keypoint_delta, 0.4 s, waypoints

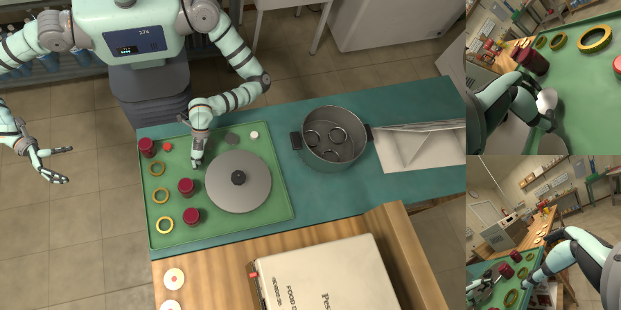R -476 894 346, 96 28 6, 6 0 -100, 81, tips 13 -10 103, 18 89 104, 3 90 105. L -96 1056 430, 0 100 0, 6 0 100, 29, tips 13 -11 91, 13 -68 92, 5 -37 59. Base. Camera 1085, 3 92 39, 100 -3 0

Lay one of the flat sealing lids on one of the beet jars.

R500500500t500500500i500500500m500500500 L494430482500501496503501505t500498499i500503499m500501499 B500500500
